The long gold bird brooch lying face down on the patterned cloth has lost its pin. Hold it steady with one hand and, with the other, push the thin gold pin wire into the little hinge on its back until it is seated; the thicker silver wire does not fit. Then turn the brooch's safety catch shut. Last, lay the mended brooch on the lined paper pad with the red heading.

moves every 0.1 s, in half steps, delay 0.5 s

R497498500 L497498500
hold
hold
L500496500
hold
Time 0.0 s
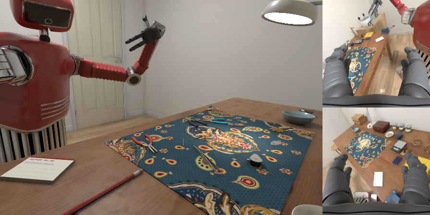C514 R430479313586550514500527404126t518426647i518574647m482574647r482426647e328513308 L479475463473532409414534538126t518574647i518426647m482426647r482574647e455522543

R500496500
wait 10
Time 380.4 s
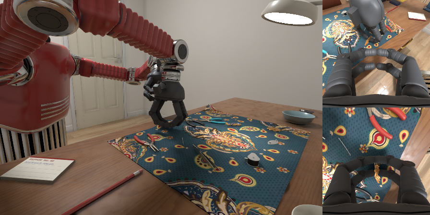C514 R505550387494599488413501549000t519492630i518505630m482513631r482489631e448472342 L501535415501558418400499499000t519507630i518494630m482491629r482508629e460523528

L504518482
L499510493
L497502497500500500500
hold
hold
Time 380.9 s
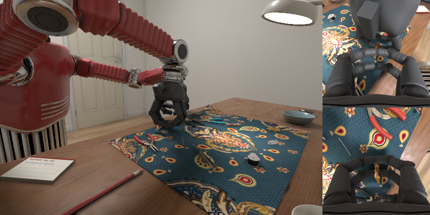C514 R505550387494599488413501548000t519492630i518505630m482513631r482489631e448472342 L512543400485559420402500518000t519507630i518494630m482491629r482508629e464523504

L499496501
hold
hold
L499502501
L499506501
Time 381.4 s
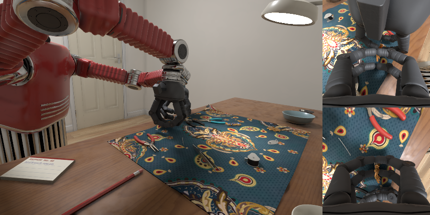C514 R505550387494599488413501549000t519492630i518505630m482513631r482489631e448472342 L512546399485559420402500518000t519507630i518494630m482491629r482508629e464524503

L500510500
L499508499t500498499i500505499
L497508500t500495498i500509496m500504498r500497498
L497506500t500492496i500513494m500507496r500493496
L499506501i500512493
L499506499t500492496i500512493
L500504500
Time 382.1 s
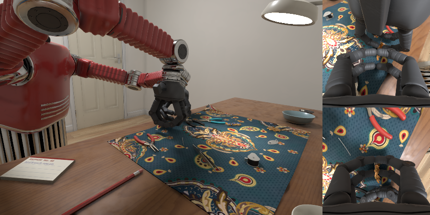C514 R505550387494599488413501549000t519492630i518505630m482513631r482489631e448472342 L512548399485559420402500518000t519507630i518494630m482491629r482508629e464525503

L499502501
L499500501
Lt500491495i500513492
Rt500502499 L499498499
Ri500497498
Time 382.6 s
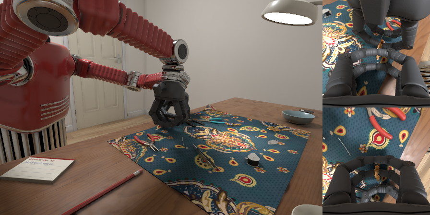C514 R505550387494599488413501549000t519492630i518505630m482513631r482489631e448472342 L512550399485559420402500518000t519506631i518495631m482494628r482506627e463526503

hold
hold
Ri500498499 L497498500i500514492
L497500500
L499502501
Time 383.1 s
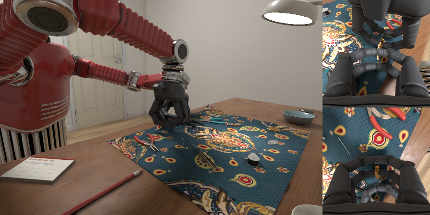C514 R505550387494599488413501548000t519492630i518505630m482513631r482489631e448472342 L512551399485559420402500518000t519506631i518495631m482494628r482506627e463527503

Lr500496498
R497496497t500501499
hold
R497494494
R496494493
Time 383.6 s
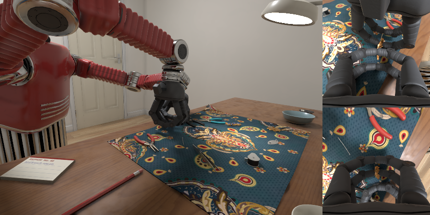C514 R505550387494599488413501548000t519492630i518505630m482513631r482489631e448472342 L512551399485559420402500518000t519506631i518495632m482494628r482505627e463527503

R496494493
R496496493
R497496494m500495497
hold
hold
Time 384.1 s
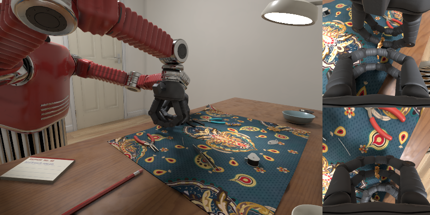C514 R505550386494599488413501548000t519492630i518505630m482513632r482489631e447472341 L512551399485559420402500518000t519506631i518495632m482494628r482505627e463527503

hold
hold
R497502500
R499508499
R499512499
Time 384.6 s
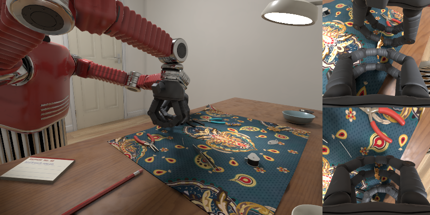C514 R504550385494599488413501548000t519492630i518505630m482513631r482489631e447472340 L512551399485559420402500518000t519506631i518495632m482494628r482505627e463527503

R499510499
R497510500
R497508500
R499506499
R499502499
Rt500498500i500502500m500499499r500501499
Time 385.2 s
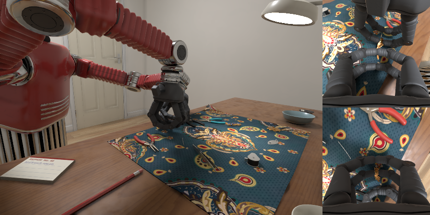C514 R504552385494599488413501548000t519492630i518505630m482512631r482489631e447473340 L512551399485559420402500518000t519506631i518495632m482494628r482505627e463527503

Rt500492501i500510500m500504499r500495499
Rt500489502i500514500m500507500r500492500
Rt500491501r500492501
Rt500496500
Rm500502500
